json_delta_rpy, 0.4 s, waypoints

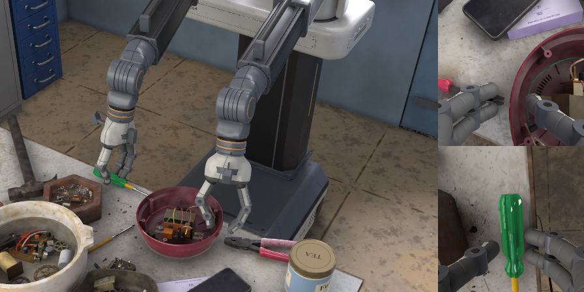R 766 -10 800, 21 -2 -98, -98 7 -21, 25, tips 0 -20 145, 12 22 146, -12 22 146. L 806 292 838, 40 15 -90, 36 -93 0, 26, tips 0 22 146, 12 -21 147, -12 -21 147. Camera 1684 701 1753, -72 -35 -60, -48 88 6

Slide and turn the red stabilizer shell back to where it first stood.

{"right": {"position": {"x": -6.8, "y": -1.2, "z": 24.7}, "rotation": {"roll": 0.2, "pitch": -0.3, "yaw": 0.0}, "grip": 0.22, "thumb": {"thumb_x": 0.0, "thumb_y": -0.1, "thumb_z": 0.0}, "index": {"index_x": 0.0, "index_y": 3.5, "index_z": 1.2}, "middle": {"middle_x": 0.0, "middle_y": 0.7, "middle_z": 0.1}}, "left": {"position": {"x": -12.4, "y": -3.8, "z": 26.2}, "thumb": {"thumb_x": 0.0, "thumb_y": -0.1, "thumb_z": 0.0}, "index": {"index_x": 0.0, "index_y": -0.1, "index_z": -0.1}, "middle": {"middle_x": 0.0, "middle_y": 0.4, "middle_z": 0.4}}}
